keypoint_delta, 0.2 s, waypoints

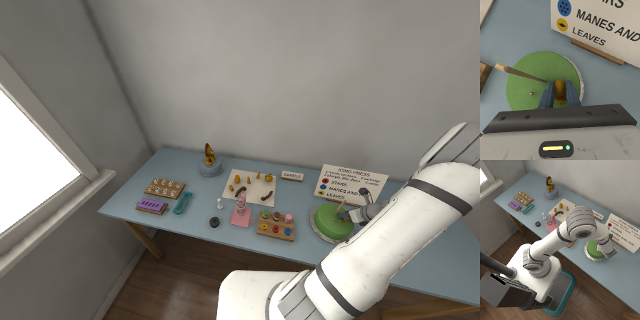R 492 688 398, -14 87 48, 97 1 26, 21. Base. Camera 778, 0 66 75, 100 0 0

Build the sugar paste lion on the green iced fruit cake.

R500500500491500497509500502 B500500500
